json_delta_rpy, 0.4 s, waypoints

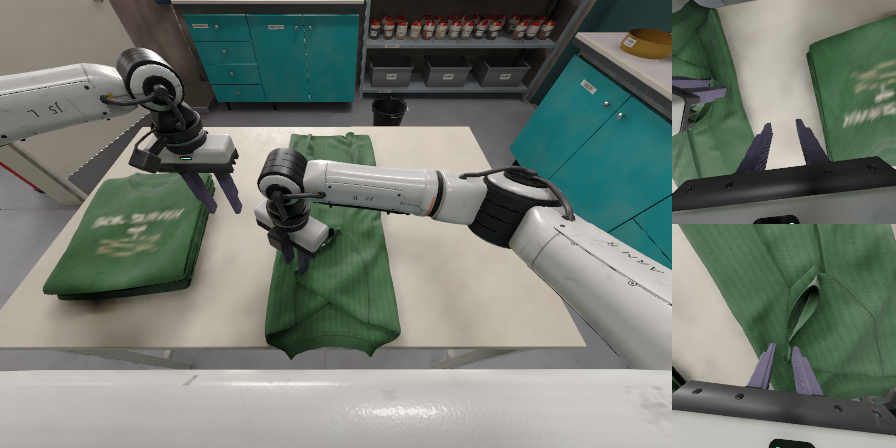R 386 88 828, -1 7 -100, -53 -84 -5, 30. L 478 242 912, 0 0 -100, 1 100 0, 44. Base. Head 0 55. Camera 142 0 1323, 57 0 -82, 0 -100 0

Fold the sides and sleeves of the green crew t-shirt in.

{"right": {"position": {"x": 19.7, "y": 21.5, "z": 2.3}, "rotation": {"roll": 0.1, "pitch": -0.3, "yaw": 0.0}}, "left": {"position": {"x": 0.0, "y": -0.2, "z": 0.3}}}
